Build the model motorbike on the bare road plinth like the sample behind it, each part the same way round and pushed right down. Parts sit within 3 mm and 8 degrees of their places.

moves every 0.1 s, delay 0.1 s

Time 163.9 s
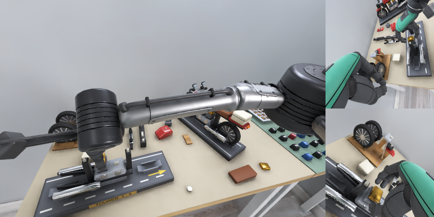C533 R464577304498600503457497590040t515519624i523574625m507574625r490540561l479539556e561526299 L404532288500600500434500425000t515461623i518450625m506456568r490459561l478459555e373532205

R500491500t500501500r500500502l500500502
R500485500t500503500i500499500m500498500r500500505l500500504
R501489498499500499500t500505500i500497500m500496500r500500504
R501496496498500497500
Rt500504500i500497500m500496500
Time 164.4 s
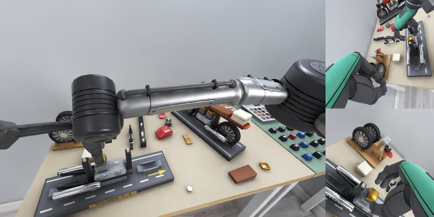C533 R465573304500600501457499590033t515523624i523571625m507570625r490540566l479539560e560524298 L404532288500600500434500425000t515461623i518450625m506456568r490459561l478459555e373533205

R500499499t500503500i500497500m500496500
Rt500503500i500497500m500496500
Rt500503500i500497500m500496500
Rt500503500i500497500m500496500
Rt500503500i500497500m500496500
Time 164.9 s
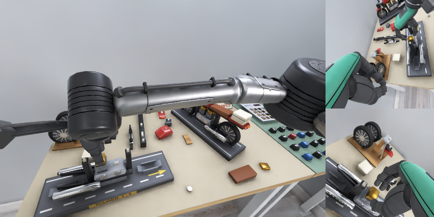C533 R465573303501600501457499590022t515528624i523566625m507564625r490540566l479539560e560523298 L404532288500600500434500425000t515461623i518450625m506456568r490459561l478459555e373532205

Rt500503500i500497500m500496500
Rt500503500i500497500m500496500
Rt500503500i500497500m500496500
Rt500503500i500497500m500496500
Rt500503500i500497500m500495500
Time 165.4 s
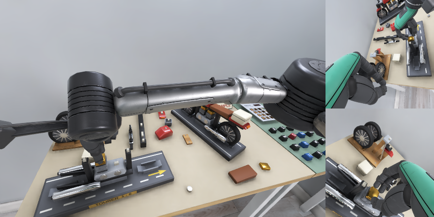C533 R465573303501600501457499590013t515532624i523562625m507558625r490540566l479539560e560524298 L404532288500600500434500425000t515461623i518450625m506456568r490459561l478459555e373532205

Rt500504500i500497500m500495500
Ri500497500m500495500
Rt500504500i500497500m500495500
Rt500504500i500497500
Rt500504500i500496500
